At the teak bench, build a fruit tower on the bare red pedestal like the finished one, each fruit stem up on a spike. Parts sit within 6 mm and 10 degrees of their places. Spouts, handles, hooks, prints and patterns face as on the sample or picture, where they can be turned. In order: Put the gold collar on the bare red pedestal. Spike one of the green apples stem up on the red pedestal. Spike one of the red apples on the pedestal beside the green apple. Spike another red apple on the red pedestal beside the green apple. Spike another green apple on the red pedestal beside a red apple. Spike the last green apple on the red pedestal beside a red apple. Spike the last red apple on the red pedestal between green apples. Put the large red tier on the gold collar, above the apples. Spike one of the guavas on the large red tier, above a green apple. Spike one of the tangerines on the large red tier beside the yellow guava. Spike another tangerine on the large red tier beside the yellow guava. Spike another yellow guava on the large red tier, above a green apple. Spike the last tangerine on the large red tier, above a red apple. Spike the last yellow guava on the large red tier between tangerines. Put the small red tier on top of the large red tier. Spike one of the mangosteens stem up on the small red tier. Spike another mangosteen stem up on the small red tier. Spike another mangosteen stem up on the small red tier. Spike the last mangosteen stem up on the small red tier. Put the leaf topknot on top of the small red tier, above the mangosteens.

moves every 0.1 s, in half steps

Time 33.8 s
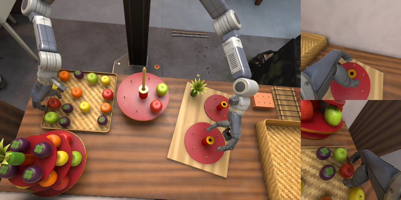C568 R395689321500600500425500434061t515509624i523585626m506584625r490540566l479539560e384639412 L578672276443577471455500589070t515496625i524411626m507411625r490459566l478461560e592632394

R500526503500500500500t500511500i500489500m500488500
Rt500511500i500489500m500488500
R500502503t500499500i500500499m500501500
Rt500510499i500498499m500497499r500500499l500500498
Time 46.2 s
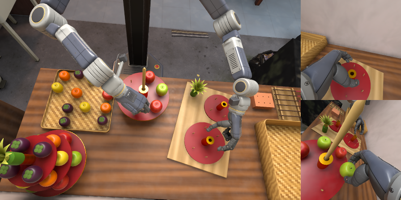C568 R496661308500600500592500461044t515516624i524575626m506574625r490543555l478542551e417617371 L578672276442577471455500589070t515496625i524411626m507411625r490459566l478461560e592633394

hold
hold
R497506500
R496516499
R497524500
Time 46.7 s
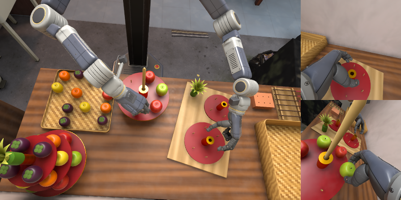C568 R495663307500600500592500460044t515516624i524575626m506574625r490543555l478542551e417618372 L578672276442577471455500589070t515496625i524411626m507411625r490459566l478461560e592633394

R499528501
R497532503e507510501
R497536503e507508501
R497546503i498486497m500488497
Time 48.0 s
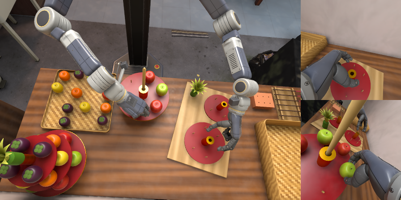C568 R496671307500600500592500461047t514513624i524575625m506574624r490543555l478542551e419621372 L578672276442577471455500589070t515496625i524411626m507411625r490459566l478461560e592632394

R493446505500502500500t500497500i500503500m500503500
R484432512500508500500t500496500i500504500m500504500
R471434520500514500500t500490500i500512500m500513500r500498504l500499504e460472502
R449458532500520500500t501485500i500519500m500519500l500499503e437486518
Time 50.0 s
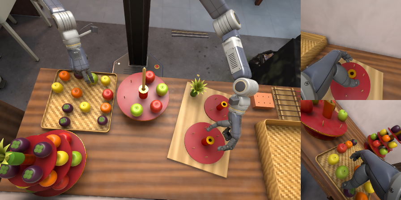C568 R436679357500600499529499404085t515496624i524597625m507596625r490540566l479539560e376638440 L578672276443577471455500589070t515496625i524411626m507411625r490459566l478461560e592633394

hold
R499500501501500501500
hold
hold
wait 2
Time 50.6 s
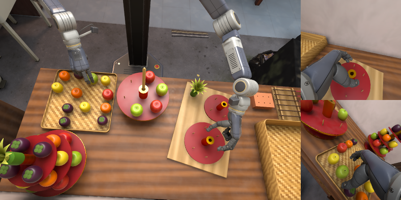C568 R436679357500600500529500404085t515496624i524597625m507596625r490540566l479539560e376638440 L578672276443577471455500589070t515496625i524411626m507411625r490459566l478461560e592633394

R501500501
hold
hold
hold
R500528503t500510500i499490500m500491500
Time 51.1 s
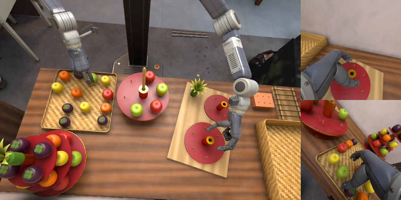C568 R436679356500600500529500404085t515496624i524597625m507596625r490540566l479539560e376638440 L578672276443577471455500589070t515496625i524411626m507411625r490459566l478461560e592633394

R500554500t500514500i499486500m500487500
R499556501t500513500i500487500m500487500
R499544501t500513500i500487500m500488500
R499526501t500512500i500488500m500488500
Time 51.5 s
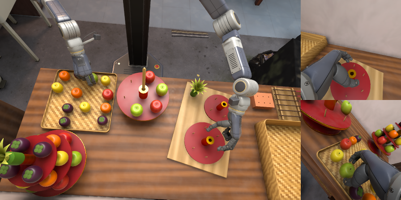C568 R436689356500600500529500404059t515509624i524583625m507583625r490540566l479539560e379642443 L578672276443577471455500589070t515496625i524411626m507411625r490459566l478461560e592633394

Rt500511500i500489500m500489500
R500502503t501503500i500499500m499500500
Rt502514498i499495499m499497499r500501498l500500498
Rt502525495i499491498m499493497r500500497
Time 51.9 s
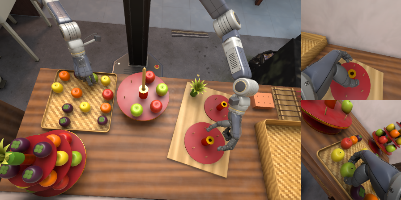C568 R437691356500600500529500404048t515514624i524578625m506577625r490540565l479539559e379642443 L578672276443577471455500589070t515496625i524411626m507411625r490459566l478461560e592633394

R497498503t502526495i499487498m500489497l501500497
R497478503t502527494i499484497m500486496r500500497
R500452500t502527494i498483497r500500497l501501497e487484485
R508426500500502500500r500500497e486484471
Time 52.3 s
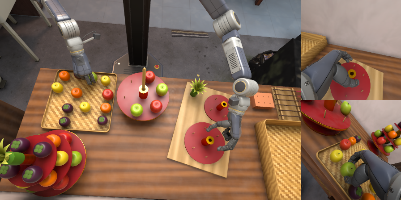C568 R436686356500600500529500404045t515516624i524577625m506576625r490540562l479539556e378640442 L577672276443577471455500589070t515496625i524411626m507411625r490459566l478461560e592632394

R518414498500506500500r500500497l500500498e492490455
R544422494500508500500i498485497r500500497l500500498e507502430
R565440489500508500500e523510407
R580454484500506500500e538512394
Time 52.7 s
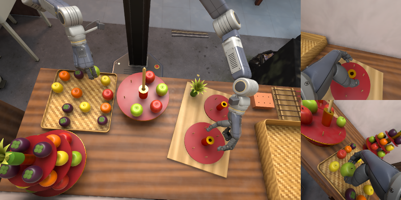C568 R445670354500600500524500403045t515516624i524576625m506576625r491540558l479540553e379640427 L578672276443577471455500589070t515496625i524411626m507411625r490459566l478461560e592632394

R590464482500508500500t502528493r500501498l500501498e550508386
R593468482500508500500e560502387
R593470484500508500500e567494391
R593472484499508501500r499502499l500501499e575486398
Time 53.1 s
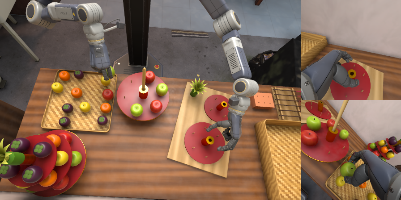C568 R465663350500600501518501402045t515516624i524576625m506576625r491541557l479541551e392641403 L578672276443577471455500589070t515496625i524411626m507411625r490459566l478461560e592632394

R591476483497506500500e579482410
R587482485499506499500e576482426
R577490487500506500500
R552502491
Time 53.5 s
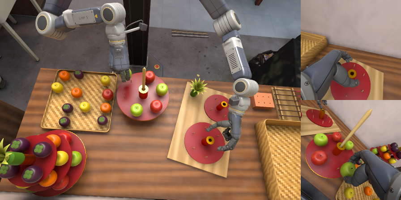C568 R484659345499600500512501401045t515516624i524576625m506576625r490542556l478542551e409637385 L578672276443577471455500589070t515496625i524411626m507411625r490459566l478461560e592633394

R527512497499502499500
R509510502
R500504503
hold
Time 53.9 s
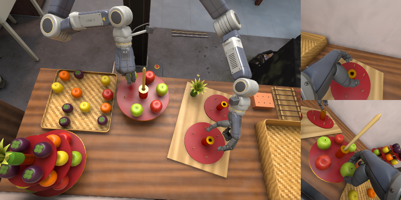C568 R488661345500600500511500401045t515516624i524576625m506576625r490542556l478542551e412637384 L578672276443577471455500589070t515496625i524411626m507411625r490459566l478461560e592633394

hold
R499506504
R500514506
R499522504
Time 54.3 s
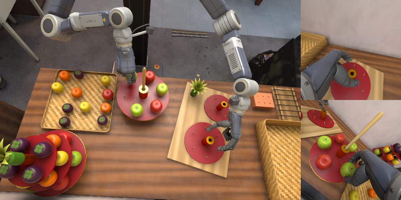C568 R488663345500600500511500401045t515516624i524576625m506576625r490542556l478542551e412638385 L578672276442577471455500589070t515496625i524411626m507411625r490459566l478461560e592633394

R497528503
R497532503
R497534503e493508510
R499542501
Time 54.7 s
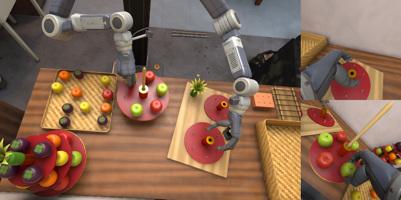C568 R488668345500600499511499401045t515516624i524576625m506576624r490542556l478542551e411640387 L578672277443577471455500589070t515496625i524411626m507411625r490459566l478461560e592632394

R499540501
R497528503
hold
R499518504
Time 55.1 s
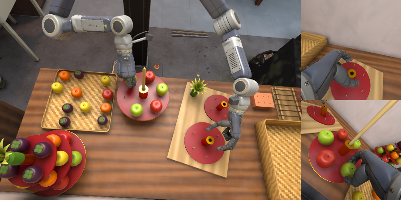C568 R488671345500600499511499401045t514515624i524575625m506575624r490542556l478542551e411641389 L578672277442577471455500589070t515496625i524411626m507411625r490459566l478461560e592632393

hold
Rt502522496i499489498m500491498r500501500
R499508504t501507500i500496500m500497500r500501500
R500494503t500499500i500501500m500501500r500499500
R500474503t500498500i500502500m500502500r500499500
R497448503500498500500t500497500i500503500m500503500
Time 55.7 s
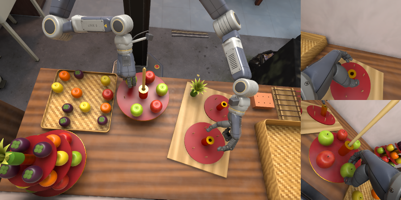C568 R488669345500600500511500401048t514513624i524577625m506577624r490542556l478542551e411641387 L578672276442577471455500589070t515496625i524411626m507411625r490459566l478461560e592633394

R493430502500492500500t500496500i500505500m500504500e493466475
R489430501500484500500t501490500i500512500m500512500r500500503l501498502
R471456493500482500500t501485500i500517500m500518501r500499504l500498505
R455492486500482500500i500514500r500499507
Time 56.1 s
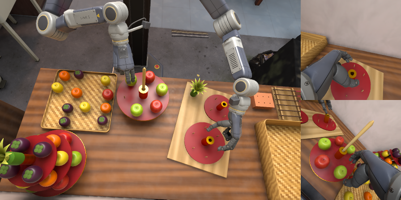C568 R485656344500600500521500402070t515504624i524589625m506589625r490541558l479540553e408635384 L578672276442577471455500589070t515496625i524411626m507411625r490459566l478461560e592632394

R440524480500476500500r500499506
R428546475500470500500t500498500l500501503
R422556472500468497500r500500502l500501503e430516574
R424558474499468499500r500500502l501500502
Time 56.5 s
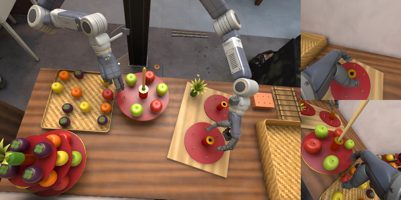C568 R471665338500600500541500409085t515496624i524596625m506597625r490540564l478540557e394638398 L578672276442577471455500589070t515496625i524411626m507411625r490459566l478461560e592633394

R433558479500470500500
R445556483500474500500l501499501
R464546489500482500500
R483534495500488500500
